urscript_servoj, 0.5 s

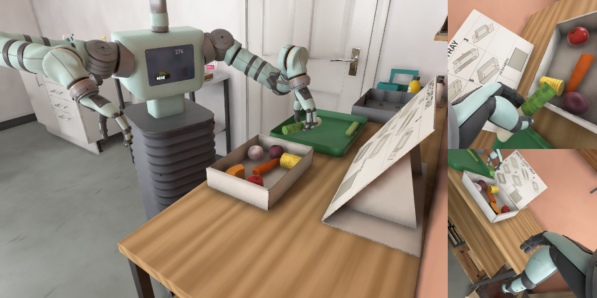R joints 58 104 -51 128 105 -52 30, 424 -301 1039, 0 0 -100, 87 50 0, 65, tips 13 0 105, 18 77 106, 4 78 105. L joints 50 40 -20 101 87 -128 78, 539 228 976, -19 6 -98, -98 5 20, 20, tips 13 -27 104, 18 -59 105, 4 -61 105. Torso joints 257. Base. Camera 1101 -407 1315, -76 47 -45, 54 84 -4
servoj([1.0060, 1.8150, -0.8862, 2.2313, 1.8410, -0.9029, 0.5228]) # right
rq_move(49) # right
set_thumb([0.013, 0.000, 0.105]) # right
set_index([0.018, 0.077, 0.106]) # right
set_middle([0.004, 0.078, 0.105]) # right
servoj([0.8679, 0.6991, -0.3434, 1.7674, 1.5128, -2.2385, 1.3589]) # left
rq_move(191) # left
set_thumb([0.013, -0.027, 0.104]) # left
set_index([0.018, -0.059, 0.105]) # left
set_middle([0.004, -0.061, 0.105]) # left
set_torso([0.257])
set_base([0.000, 0.000, 0.0000])

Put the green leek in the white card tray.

servoj([1.0045, 1.8160, -0.8867, 2.2321, 1.8405, -0.8997, 0.5213]) # right
rq_move(47) # right
set_index([0.018, 0.078, 0.106]) # right
set_middle([0.003, 0.079, 0.106]) # right
servoj([1.0832, 0.4506, -0.4829, 1.4831, 1.4588, -2.1992, 1.2756]) # left
rq_move(237) # left
set_thumb([0.014, -0.035, 0.101]) # left
set_index([0.018, -0.051, 0.103]) # left
set_middle([0.004, -0.059, 0.104]) # left
set_base([0.000, 0.000, -0.0002])
